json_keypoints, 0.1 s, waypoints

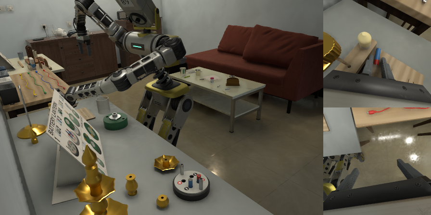R 160 -554 275, 0 0 -100, 0 -100 0, 110. L 495 -261 25, 16 -69 -71, -98 -22 0, 22. Base. Camera 904 1127 614, -58 -70 -41, -75 66 -6
{"right": {"points": [160.1, -553.4, 395.3, 160.3, -488.5, 275.3, 160.3, -618.5, 275.4]}, "left": {"points": [476.3, -177.7, 109.5, 474.6, -265.1, 24.6, 515.4, -255.9, 24.7]}, "base": [0.0, 0.0, 0.000]}

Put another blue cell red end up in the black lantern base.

{"right": {"points": [160.4, -553.0, 395.1, 160.6, -488.1, 275.0, 160.6, -618.1, 275.1]}, "left": {"points": [477.6, -178.6, 111.6, 485.5, -262.5, 25.5, 505.1, -258.2, 25.5]}}
